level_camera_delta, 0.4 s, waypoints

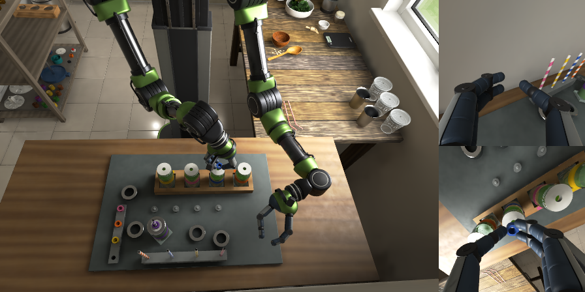R 48 770 378, 1 100 0, -92 1 39, 12, tips 0 -16 145, 12 13 146, -12 13 146. L 200 786 146, -45 21 -87, -89 0 46, 24, tips 0 21 146, 12 -20 147, -12 -20 147. Base. Camera 1808, 5 86 51, 100 -6 0

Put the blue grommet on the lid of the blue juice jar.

R497519501500500500488t500507498i500494498m500493498 L500500500500500500499t500500500i500501500m500500500 B500500500
